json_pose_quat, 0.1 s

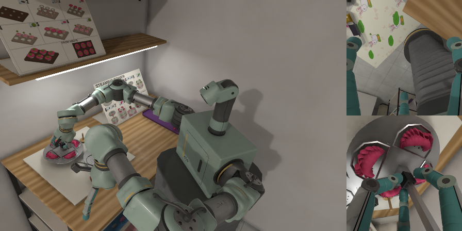R 570 -472 916, 17 -35 -92, 40 -83 39, 28, tips 0 -11 147, 24 12 148, -24 13 149. L 450 49 1105, 0 0 -100, 0 -100 0, 142, tips 0 82 147, 71 -41 147, -71 -41 147. Base. Camera 522 495 1721, -43 -72 -55, -89 43 13
{"right": {"position": [0.570, -0.472, 0.916], "rotation": [0.194, 0.956, 0.217, 0.047], "gripper": 0.028, "thumb": [0.000, -0.011, 0.147], "index": [0.024, 0.012, 0.148], "middle": [-0.024, 0.013, 0.149]}, "left": {"position": [0.450, 0.049, 1.105], "rotation": [0.000, -1.000, 0.000, 0.002], "gripper": 0.142, "thumb": [0.000, 0.082, 0.147], "index": [0.071, -0.041, 0.147], "middle": [-0.071, -0.041, 0.147]}, "base": [0.000, 0.000, 0.000]}

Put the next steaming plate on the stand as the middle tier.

{"right": {"position": [0.568, -0.465, 0.936], "rotation": [0.190, 0.959, 0.204, 0.047], "gripper": 0.048, "thumb": [0.000, -0.031, 0.136], "index": [0.027, 0.016, 0.133], "middle": [-0.028, 0.016, 0.133]}}
